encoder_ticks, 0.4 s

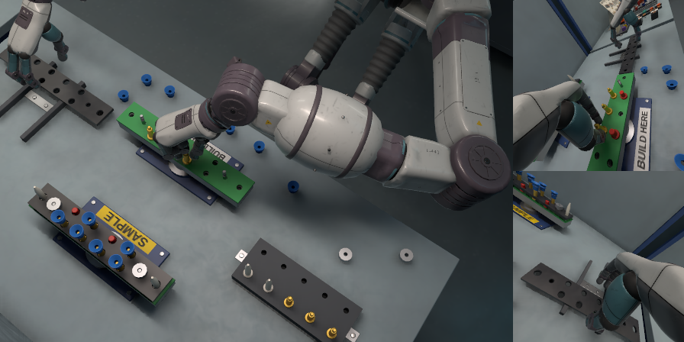R joints 98 65 -43 104 65 -80 28, 790 -416 78, 0 0 -100, 100 5 0, 71, tips 22 12 154, 30 104 155, 6 104 155. L joints 123 37 -73 106 76 -71 23, 763 -4 100, 2 1 -100, -70 72 0, 5, tips 21 -39 153, 24 -73 155, 9 -56 79. Torso joints 267. Base. Camera 1088 429 1058, -36 -27 -89, -63 78 2
3163,2787,1554,3231,2787,1141,2368,71,22,12,154,30,104,155,6,104,155,3450,2472,1214,3252,2915,1244,2304,5,21,-39,153,24,-73,155,9,-56,79,267,0,0,2048

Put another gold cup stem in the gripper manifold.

3163,2787,1554,3231,2787,1141,2368,71,22,12,154,30,104,155,6,103,155,3453,2471,1216,3251,2918,1241,2304,13,21,-34,153,23,-81,155,9,-55,88,267,0,0,2048
